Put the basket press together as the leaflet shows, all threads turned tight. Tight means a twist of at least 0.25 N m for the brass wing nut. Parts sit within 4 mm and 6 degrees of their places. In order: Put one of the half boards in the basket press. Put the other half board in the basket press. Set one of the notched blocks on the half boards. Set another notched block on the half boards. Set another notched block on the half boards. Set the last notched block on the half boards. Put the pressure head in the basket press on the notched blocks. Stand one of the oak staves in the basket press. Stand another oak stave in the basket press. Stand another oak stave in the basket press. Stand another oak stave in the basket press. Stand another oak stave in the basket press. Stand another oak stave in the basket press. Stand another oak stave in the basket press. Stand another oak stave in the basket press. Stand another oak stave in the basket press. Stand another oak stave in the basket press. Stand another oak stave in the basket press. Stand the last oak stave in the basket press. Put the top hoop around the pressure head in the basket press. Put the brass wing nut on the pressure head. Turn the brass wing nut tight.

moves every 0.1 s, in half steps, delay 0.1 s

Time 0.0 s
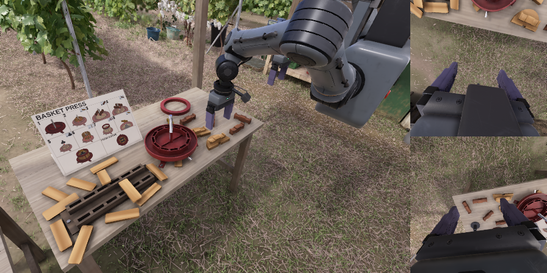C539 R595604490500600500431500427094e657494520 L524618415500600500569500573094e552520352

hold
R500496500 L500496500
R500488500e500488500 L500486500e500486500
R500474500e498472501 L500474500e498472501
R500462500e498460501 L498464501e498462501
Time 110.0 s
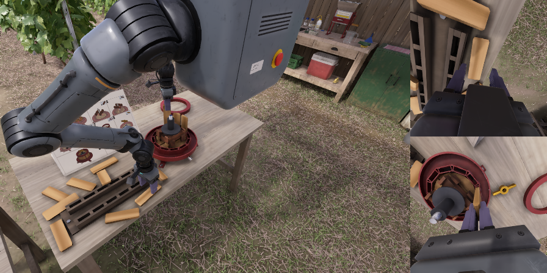C539 R463657492501600500471500596011e516540514 L456693390500600500582500443056e410581342

hold
hold
R506504498 L499524498
R508508499 L497546499
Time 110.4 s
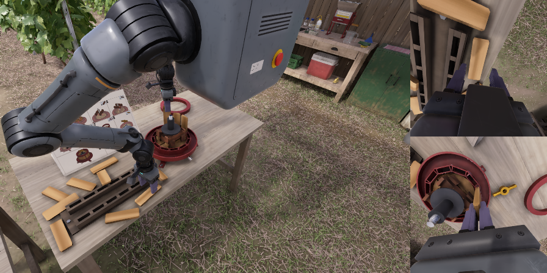C539 R463658492500600500471500596011e515541514 L456693390500600500582500443056e410581342

R508514499 L501548497
R504516500499500503500 L499538498
R502522499 L498532501
R502528499 L501528502499500498460
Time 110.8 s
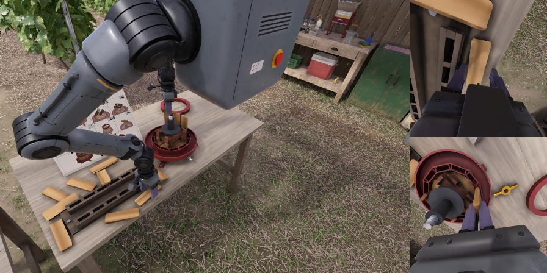C539 R464660492499600500471500596011e516543514 L456702390500600500582500443056e413585344

R499534498 L502518499499500498460
R499536498e501534491 L499506498500500500460
R499522498e507530495
hold
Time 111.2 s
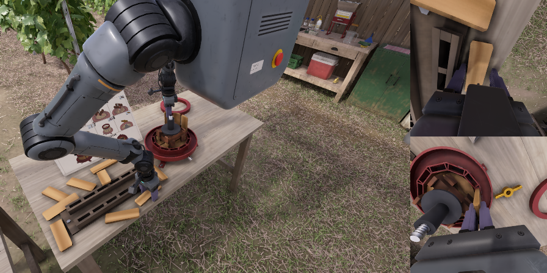C539 R464668492499600500471500596011e516548512 L456706390500600500582499443056e415587346

L500502500500500500460
L500502500500500500490
L500502500500500500490
L500502500500500500490
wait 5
R500500500500500500513
hold
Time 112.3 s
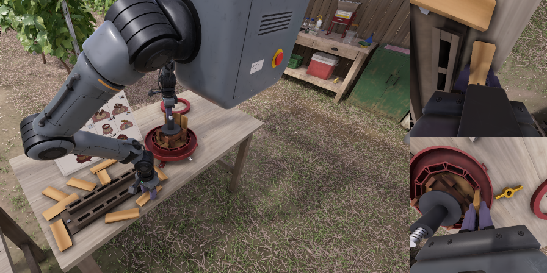C539 R464668492499600500471500596011e517550512 L456706390500600500582499443039e415587346

hold
hold
hold
hold
